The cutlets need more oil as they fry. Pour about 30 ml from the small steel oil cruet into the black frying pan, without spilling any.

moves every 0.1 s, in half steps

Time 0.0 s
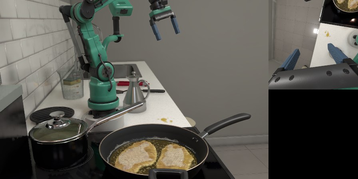C515 R532516497533593484414523454076

hold
hold
R498504499504506502500
R496510500507514504500
R491516500511526504500
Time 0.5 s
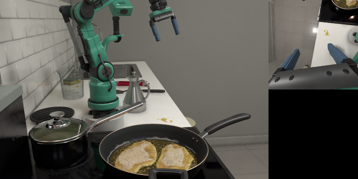C515 R532517497531594485411523461076

R488520500515536506500
R484526500519544511500
R481532501523554513500
R477536504524562515500
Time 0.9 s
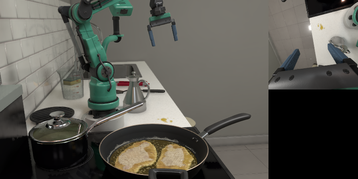C515 R528523497520598490402520497076

R475538504526570519500
R472538505527578522500
R468538508525584525500
R466536511523586529500
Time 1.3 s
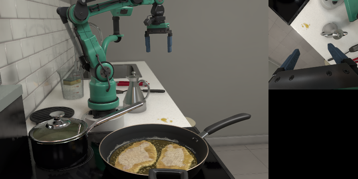C515 R522531499501600503415499553076

R465536513523592533500
R465534513519592536500
R467530514516590541500
R466526516513588543500
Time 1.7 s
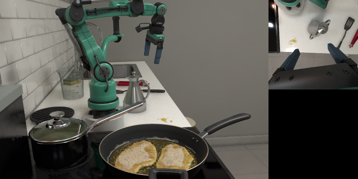C515 R515538501482596523469473591076

R466522516511588547500
R468518517510584549500
R471514516508576548500
R473510515505568549500
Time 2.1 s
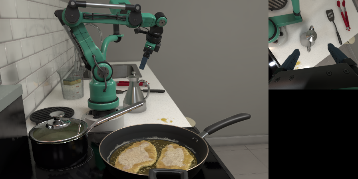C515 R508542505470585543534467588076

R475508512504562548500
R478504511504558548500
R481502510502548542500
R482502508501540539500
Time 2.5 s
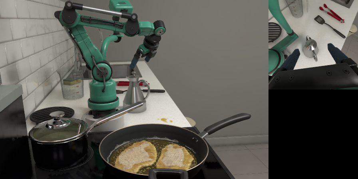C515 R504543507464573558573484566076

R485500506501532535500
R488500505502526529500
R491500504502520522500
R492500502499512513500
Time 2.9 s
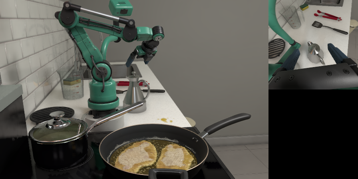C515 R501543508461565565585498552076

R497498501499506506500
hold
hold
R499506502500500500470
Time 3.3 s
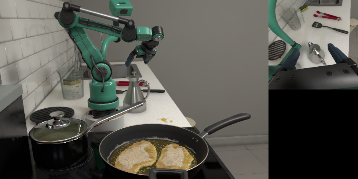C515 R501543508461564566586500551076

R497514505
R494524511
R490532515
R488536518
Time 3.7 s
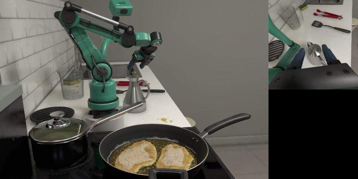C515 R499548511461564566586500551046

R489536519
R491526516
R493514512
R496506507
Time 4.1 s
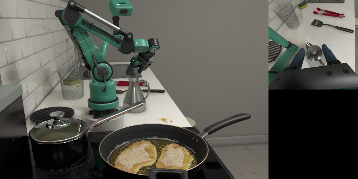C515 R498553514461564566586500551046

hold
hold
R500500500500500500460
R500500500500500500460
R500500500500500500460
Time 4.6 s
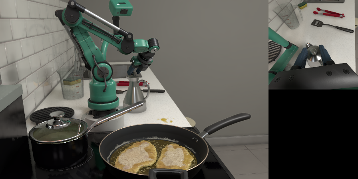C515 R498553514461564566586500551021

R500500500500500500468
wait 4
R500498500
R500494500
R500486500
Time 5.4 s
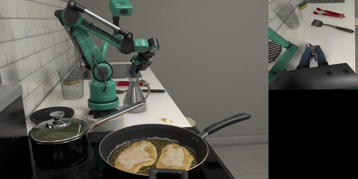C515 R498553514461564566586500551015

R500480500
R509476505500498500500
R520476513500494500500
R538490526502490501500
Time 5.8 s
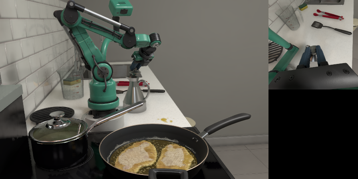C515 R500548515460565565585500552015

R556506535502486501500
R565526543500484500500
R567540544498484499500
R562560541501486498500
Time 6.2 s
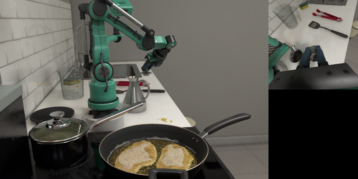C515 R512552523453564560579501561015

R556582535501486498500
R541594525500490500500
R527596517500494500500
R516586509
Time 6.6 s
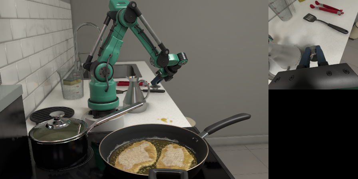C515 R521571529448564557574500567015

R507574504
R502554501498500499500
R500542500
R501528498
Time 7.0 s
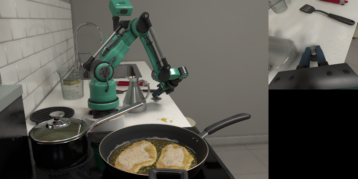C515 R522583530448564556574500568015

R501520498
R500512500
R502508501
hold
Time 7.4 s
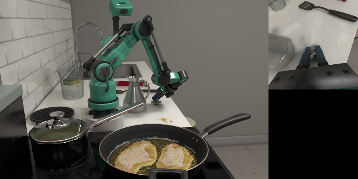C515 R522586530448564556574500568015

hold
hold
R500500500500500500530
hold
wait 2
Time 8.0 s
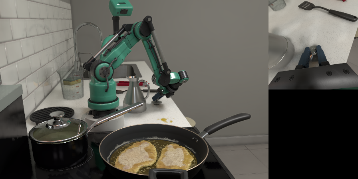C515 R522586530448564556574500568029

hold
hold
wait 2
R500498500
R500488500
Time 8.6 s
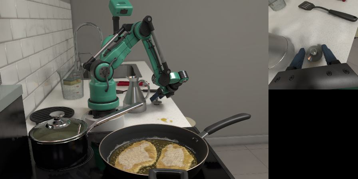C515 R522586530448564556574500568045

R499472497498500499531
R498448495
R496426491499500497500
R490408485497500496500
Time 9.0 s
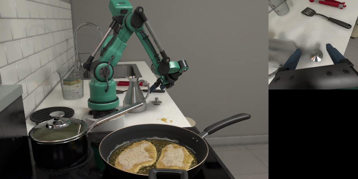C515 R521574528449566556574500568076

R481402480496500495500
R470402472495500497500
R458410464496500495500
R444430453494500494500
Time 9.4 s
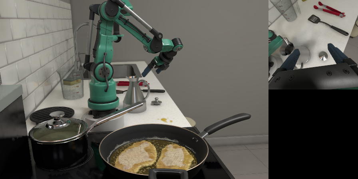C515 R515554522452569553574500568076

R434454446492502493500
R433490447492502493500
R443516455494500494500
R464524471
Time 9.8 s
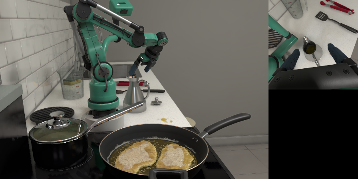C515 R502553512455574550574500567076

R481518485
R491510495
hold
hold
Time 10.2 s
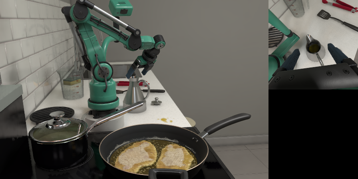C515 R500555510455574550574500567076

R499504502
R498510504
R494520506
R491526509
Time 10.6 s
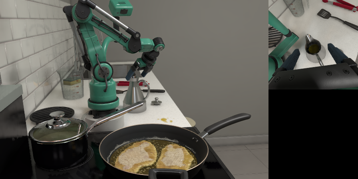C515 R499558511455574550574500567076

R490530510
R489532512
R486530513
R486526513498500499500
